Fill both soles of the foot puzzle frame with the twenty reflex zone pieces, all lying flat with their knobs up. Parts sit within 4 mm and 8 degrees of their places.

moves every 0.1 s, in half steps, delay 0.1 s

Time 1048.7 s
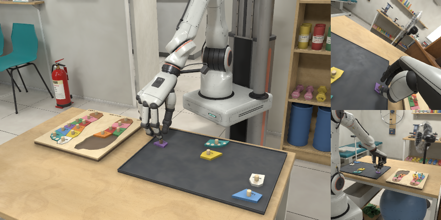C524 R494634507499600500432500427016t521547677i534585678m509585678r486557594l470555584e550518616

hold
hold
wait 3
R498498502
hold
hold
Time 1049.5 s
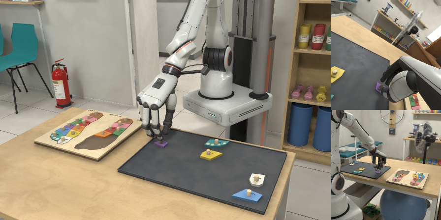C524 R494634507499600500432500427016t521547677i534585678m509585678r486557594l470555584e550518616

R500510502
R500522502t500505500i500496500m500497500
R500526502t500507500i500494500m500495500
R500518502t500507500i500493500m500495500
Rt500507499i500493499m500494499
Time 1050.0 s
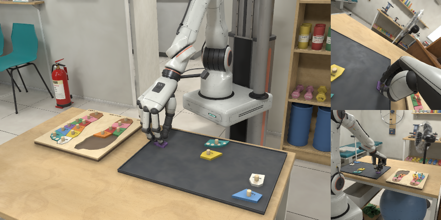C524 R494638507500600500432500427009t521551677i534581679m509582678r486557594l470555584e549518614

Rt500506499i500494499m500494499
R500498502t501503499i499498499m500499499
R500498502t501504498i499498499m500500499r500501497l500501498
R500488502r500500496l500501497
R498476504r500500496l501501497
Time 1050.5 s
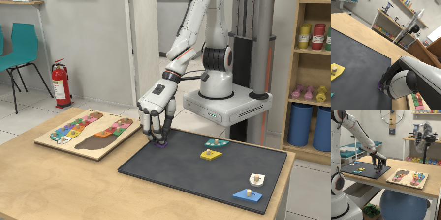C524 R494640507499600500432500427001t521556677i534577678m509578678r486557593l470555584e549518613

R488464506500498500500r500501497l501501497
R474458508500494500500
R450460514500490500500
R430472522500488500500
R414484526498488500500r499500499
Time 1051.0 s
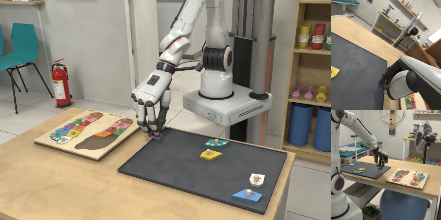C524 R488631509499600500435500424001t521556676i534577678m509579677r486558589l470557580e549518617

R408494528500488500500
R406498528500486500500
R408498528500486500500
R414502528500488502500
R426508524498488502500
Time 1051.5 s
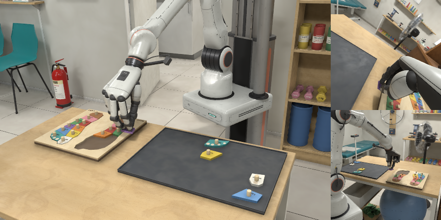C524 R464629515501600500445501416001t521556676i534577678m509579677r486558588l470557579e541519614

R442518520498490502500
R458524514500492502500
R478524508
R492520504
hold
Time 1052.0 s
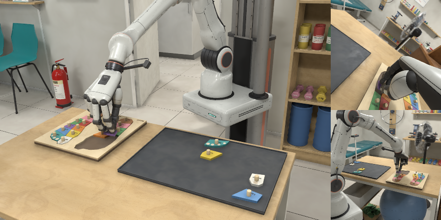C524 R450634519501600500453500412001t521556676i534577678m509579677r486558588l470557579e531523610

hold
hold
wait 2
R500498502
R500500504498504500500
R502502506494512498500
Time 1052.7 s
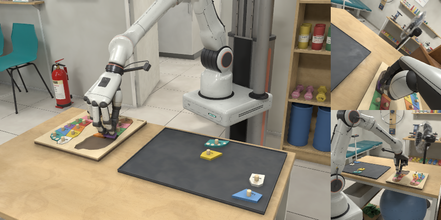C524 R450636519500600500452500412001t521556676i534577678m509579677r486558588l470557579e531523609

R502504506492512498500
R502510504496506500500
R502512504t500501500i499499500
R506508506t501500500i500499500m500499500
R506502508t500499500i500501500m500501500
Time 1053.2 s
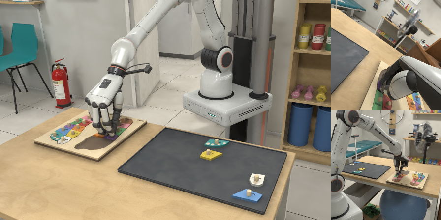C524 R450638520501600496446497416001t521556676i534577678m509579677r486558588l470557579e531523610

Rt500498500i500502500m500502500
Rt500498500i500503500m500503500
Rt500497500i500503500m500504500
Rt500497500i500504500
Ri500504500m500501500r500500503l500499502
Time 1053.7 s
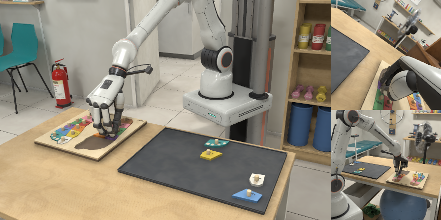C524 R451639521500600496447497416007t521553676i534580678m509582678r486558588l470557579e532522610

R500494502t500498500l500499503
R500484502r500500503l500499504
R506472500t500498500i499502499m500502500r500500503
R520462494t500498500
R540460486i500501500l501500501
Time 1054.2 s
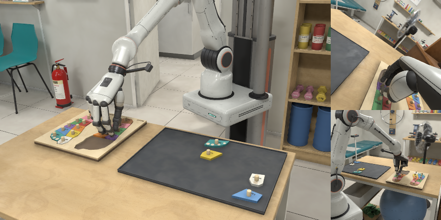C524 R451636521501600496446497416013t521549676i534584678m509583677r486557592l469556583e533522611

R564470476502502500500
R582482466
R596492462
R598496460
R598498460500502500500
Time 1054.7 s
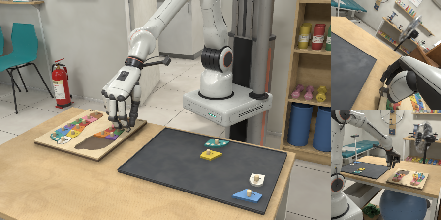C524 R469629513500600497446498416016t521548677i534585678m509585678r486557593l470556584e543519615

R600498460502502498500
R600498460
R598498460500502498500
R598498460
R600500460
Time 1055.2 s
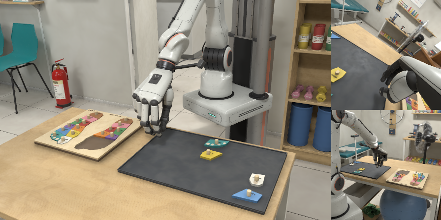C524 R495629502499600498444498417016t521548677i534585678m509585678r486557593l470556584e550518616

R598500462502500498500
R594500464502502498500
R586502466
R576506472
R560512476500500498500
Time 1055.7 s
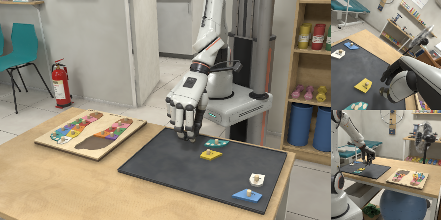C524 R521630491499600499443499418016t521548677i534585678m509585678r486557593l470556584e554518612

R542516484
R524520492
R512516498
R504508500
hold
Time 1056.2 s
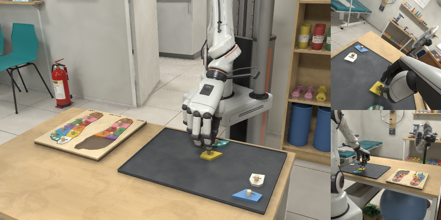C524 R532634487499600500443499418016t521548677i534585678m509585678r486557593l470556584e555519607

hold
R498510502
R498522502t500503500i500497500m500498500
R500526502t500505500i500495500m500496500
R500518502i500494500m500496500
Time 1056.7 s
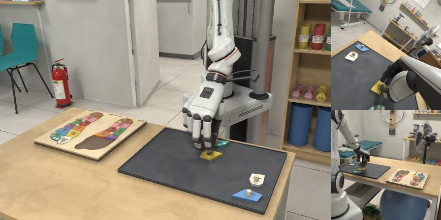C524 R532637487500600500443500418015t521548677i534584678m509585678r486557593l470556584e555520605

R500508502500500500500t500505500i500494500m500496500
Rt500504500i500494500m500496500
Rt500504500i500494500m500496500
R500496502t500501500i499498500m501500500
R500488502t501503499i499499499m500500499r500500498l500500498
